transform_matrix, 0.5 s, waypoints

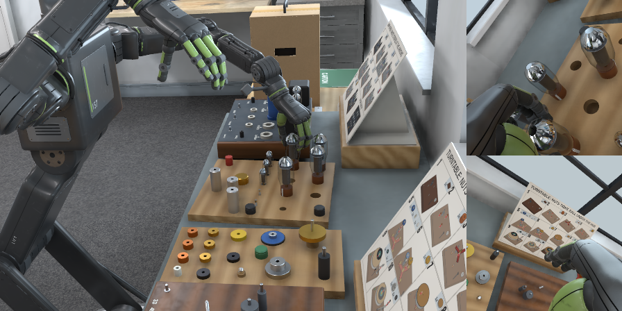R 422 -338 452, -1 0 -100, 97 -26 -1, 96, tips 15 -12 123, 21 106 124, 4 106 125, -13 107 122, -28 104 102. L 569 164 96, 0 0 -100, -81 58 0, 35, tips 16 -21 124, 23 -71 125, 6 -70 125, -10 -40 65, -21 -40 58. Base. Camera 650 -1253 735, -16 89 -42, 99 14 -7
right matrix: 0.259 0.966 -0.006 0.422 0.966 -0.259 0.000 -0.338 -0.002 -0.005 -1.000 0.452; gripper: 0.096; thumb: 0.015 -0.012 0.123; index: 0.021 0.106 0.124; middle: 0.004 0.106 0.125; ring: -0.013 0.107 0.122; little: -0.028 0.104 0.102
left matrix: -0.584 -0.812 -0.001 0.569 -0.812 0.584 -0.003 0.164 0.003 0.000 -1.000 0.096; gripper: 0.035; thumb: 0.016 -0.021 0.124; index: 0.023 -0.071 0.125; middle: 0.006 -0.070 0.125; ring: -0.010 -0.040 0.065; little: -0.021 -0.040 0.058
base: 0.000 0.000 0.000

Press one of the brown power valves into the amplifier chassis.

right matrix: 0.259 0.966 -0.005 0.422 0.966 -0.259 -0.001 -0.338 -0.002 -0.005 -1.000 0.453
left matrix: -0.584 -0.812 -0.001 0.568 -0.812 0.584 -0.002 0.167 0.003 0.000 -1.000 0.118; gripper: 0.019; thumb: 0.018 -0.051 0.116; index: 0.022 -0.055 0.121; middle: 0.005 -0.055 0.120; ring: -0.010 -0.040 0.059; little: -0.021 -0.040 0.054
